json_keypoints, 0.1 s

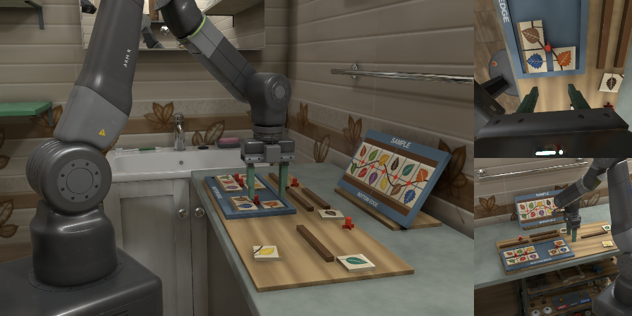R 465 -75 924, -1 1 -100, 89 -45 -1, 60. Base. Camera -188 -773 1215, 62 76 -22, 77 -63 -1
{"arm": {"points": [465.8, -76.6, 1043.6, 429.1, -57.1, 924.2, 500.1, -93.0, 923.1]}, "base": [0.0, 0.0, 0.000]}

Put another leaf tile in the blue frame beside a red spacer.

{"arm": {"points": [457.7, -135.8, 1043.1, 421.2, -116.9, 923.6, 492.3, -152.9, 922.7]}, "base": [-0.1, -0.1, 0.000]}
